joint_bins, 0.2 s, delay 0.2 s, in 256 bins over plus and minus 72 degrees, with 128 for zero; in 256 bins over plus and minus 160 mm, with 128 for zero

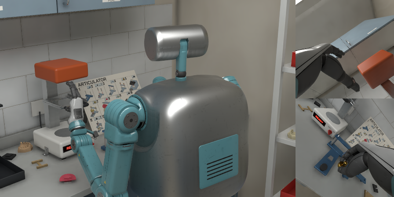R joints 50 29 -47 122 32 -99 47, 460 -115 1052, 0 0 -100, 98 21 0, 14, tips 15 32 124, 23 62 126, 5 60 125. L joints 4 7 -2 119 2 21 -1, 497 217 1236, 97 -6 22, 23 8 -97, 96, tips 15 12 123, 21 -106 124, 4 -106 125. Torso joints 384. Base. Camera -1040 914 1735, 78 -55 -29, -58 -81 -1

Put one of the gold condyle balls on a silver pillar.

128 128 128 128 128 128 128 1 128 128 128 128 128 128 128 128 128 128 128 128 128 128 128 128 255 128 128 128 128 128 128 128 128 128 128 130 122 134
